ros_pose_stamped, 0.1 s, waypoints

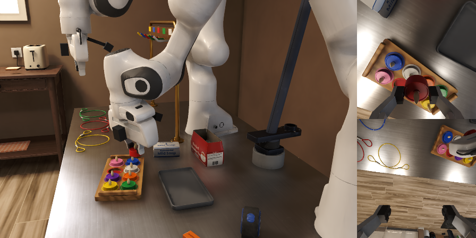R 536 -282 300, 0 0 -100, 0 100 0, 80. L 420 -85 90, -14 -4 -99, -33 94 0, 37. Camera 628 750 445, -37 -88 -30, -92 38 0
right_pose: {position: {x: 0.5362, y: -0.2821, z: 0.2998}, orientation: {x: 0.000, y: 1.000, z: 0.000, w: 0.000}}
right_gripper: {position: 0.0800}
left_pose: {position: {x: 0.4197, y: -0.0855, z: 0.0897}, orientation: {x: 0.167, y: -0.983, z: 0.010, w: 0.071}}
left_gripper: {position: 0.0369}

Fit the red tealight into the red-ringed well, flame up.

right_pose: {position: {x: 0.5363, y: -0.2819, z: 0.2997}, orientation: {x: 0.000, y: 1.000, z: 0.000, w: 0.000}}
left_pose: {position: {x: 0.4611, y: -0.1025, z: 0.0767}, orientation: {x: 0.172, y: -0.983, z: 0.014, w: 0.068}}
left_gripper: {position: 0.0271}
